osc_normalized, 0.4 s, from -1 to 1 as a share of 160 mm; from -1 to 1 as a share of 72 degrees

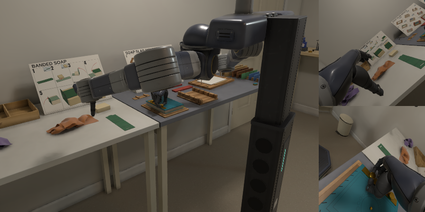R 491 -109 34, 0 5 -100, -1 100 5, 7, tips 18 31 106, 18 62 108, 7 44 64, -10 41 57, -22 41 52. L 472 362 223, 47 -28 -84, -72 43 -55, 96, tips 15 12 123, 21 -106 124, 4 -106 125, -13 -107 122, -28 -104 102. Base. Camera -330 941 583, 58 -73 -38, -79 -62 -2

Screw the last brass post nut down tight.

[0.002, -0.008, 0.001, -0.004, -0.002, -0.496, 1.00, 0.000, 0.000, 0.000, 0.000, 0.000, 0.000, 0.000, 0.006, -0.009, 0.001, 0.009, -0.009, -0.002, 0.005, -0.010, 0.000, 0.000, 0.000, 0.000, 0.000, 0.000, -1.00, 0.000, 0.000, 0.000, 0.000, 0.000, 0.000, 0.000, 0.000, 0.000, 0.000, 0.000, 0.000, 0.000, 0.000, 0.000, 0.000, 0.000, 0.000]
